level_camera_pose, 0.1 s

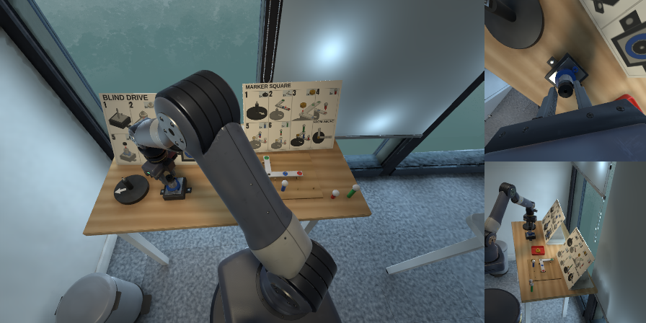R -268 616 407, -1 100 1, 42 -1 91, 34. Head -14 52. Camera 719, 0 79 61, 100 0 0
R433654352499600501542499591034 E500500

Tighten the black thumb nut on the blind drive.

R433654352498600501515500599034
